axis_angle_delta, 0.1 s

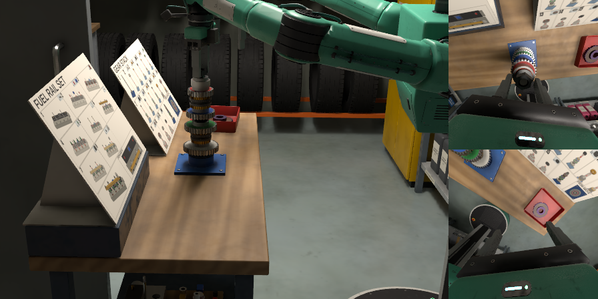R 650 -168 1181, 0 0 -100, 75 -66 0, 99. L 701 96 1156, 0 0 -100, -24 -97 0, 48. Camera 492 1648 1540, 9 -93 -36, -100 -10 1

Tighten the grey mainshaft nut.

right position: 0.0 0.0 0.0
left position: 0.0 0.0 0.0; rotation: 0.02 0.06 1.00 1.0
